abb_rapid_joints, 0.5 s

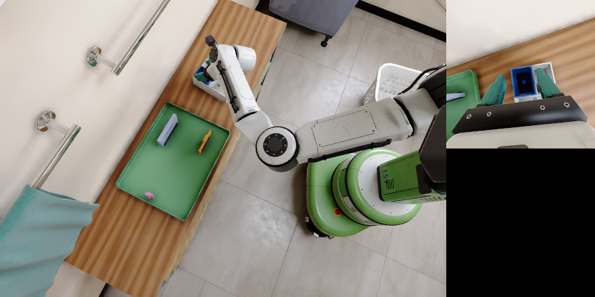R joints -25 66 96 89 -38 -56 131, 883 -261 94, 55 -29 -78, -46 -89 0, 65. Torso joints 503. Base. Camera 800 310 937, -2 -31 -95, -99 -10 6
MoveAbsJ [-24.9,66.0,95.9,89.0,-37.7,-56.0,131.0], vmax, fine, tool0;
g_MoveTo 64.5;
Set_torso [502.7];
Set_base [0.0,0.0,0.0];

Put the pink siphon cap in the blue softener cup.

MoveAbsJ [-35.3,69.5,95.8,94.2,-40.5,-57.4,131.5], vmax, fine, tool0;
g_MoveTo 54.5;
Set_base [-0.1,0.1,0.0];
